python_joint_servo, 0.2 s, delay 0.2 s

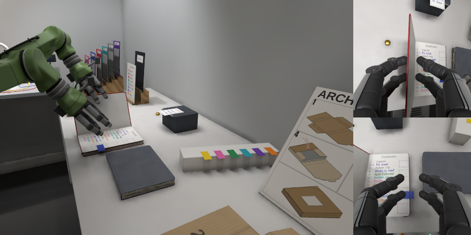R joints -42 -46 92 55 -3 -84 158, 488 25 102, 64 0 -77, 1 -100 0, 26, tips 18 -21 146, 18 21 147, -18 21 146, -18 -21 147. L joints 15 -35 77 75 56 -111 122, 521 225 137, 48 -23 -85, 3 -96 27, 15, tips 18 15 147, 18 -15 146, -18 -15 146, -18 15 146. Torso joints 679. Base. Camera 386 -660 379, 44 82 -35, 88 -47 2
right.servo_j([-0.733, -0.802, 1.601, 0.954, -0.047, -1.462, 2.757])
right.gripper.move(0.026)
right.move_thumb(0.018, -0.021, 0.146)
right.move_index(0.018, 0.021, 0.147)
right.move_middle(-0.018, 0.021, 0.146)
right.move_ring(-0.018, -0.021, 0.147)
left.servo_j([0.259, -0.608, 1.337, 1.311, 0.983, -1.945, 2.130])
left.gripper.move(0.015)
left.move_thumb(0.018, 0.015, 0.147)
left.move_index(0.018, -0.015, 0.146)
left.move_middle(-0.018, -0.015, 0.146)
left.move_ring(-0.018, 0.015, 0.146)
torso.move(0.679)
base.move(0.000, 0.000, 0.000)

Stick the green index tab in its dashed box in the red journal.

right.servo_j([-0.686, -0.772, 1.570, 0.978, -0.035, -1.424, 2.740])
right.move_index(0.018, 0.021, 0.146)
right.move_ring(-0.018, -0.021, 0.146)
left.servo_j([0.258, -0.619, 1.362, 1.293, 0.980, -1.940, 2.126])
left.gripper.move(0.014)
torso.move(0.676)
